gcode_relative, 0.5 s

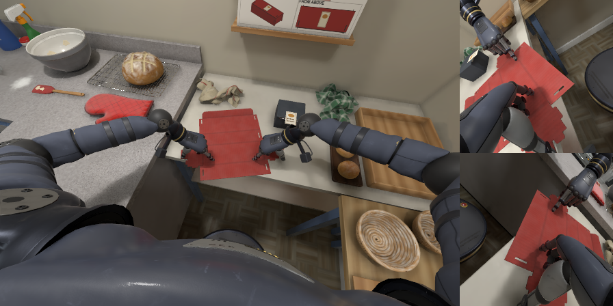R 479 -58 17, 3 -8 -100, -19 98 -8, 71, tips 15 -13 123, 13 104 124, 6 43 75, -10 40 66, -22 39 60. L 419 222 16, -1 8 -100, -19 98 9, 74, tips 15 12 123, 18 -109 123, 6 -44 75, -10 -40 66, -22 -39 59. Base. Camera 113 15 636, 50 12 -86, 23 -97 0

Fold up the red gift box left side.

T1 G91 G1 X-35.8 Y5.9 Z-0.7 A-0.1 B0.2 C-11.9 S71.6
T1 M100 (index) 2.7 1.4 -0.1
T2 G91 G1 X24.2 Y10.7 Z-0.3 A-0.2 B0.2 C-11.7 S72.0
T2 M100 (index) -1.7 3.3 0.6
